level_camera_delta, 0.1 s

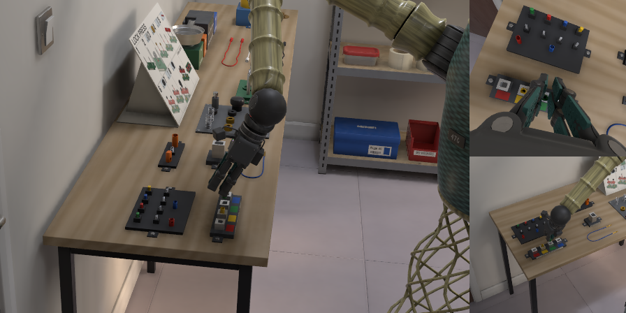R 8 884 1660, -43 90 3, 8 0 100, 12. Base. Camera 962, 2 44 90, 100 -5 0

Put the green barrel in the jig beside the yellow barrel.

R502507501501503499496 B500500500
